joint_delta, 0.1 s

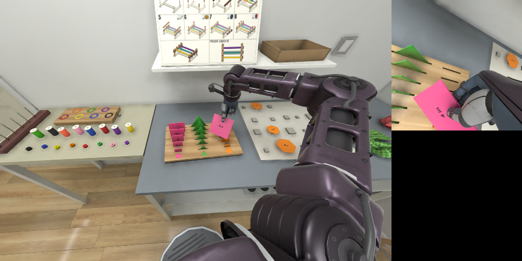R joints 114 70 -120 97 -93 80 -107, 454 -361 154, -31 32 -89, 61 -65 -45, 0, tips 13 36 104, 20 49 104, 6 46 105, -9 36 48, -18 35 44. Torso joints 636. Base. Head -28 47. Camera 121 -40 557, 60 -32 -73, -47 -88 0

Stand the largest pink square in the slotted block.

R499494501497501498498501t499504499i499498499m500497498r500500499l500500500 B500500500 E500500
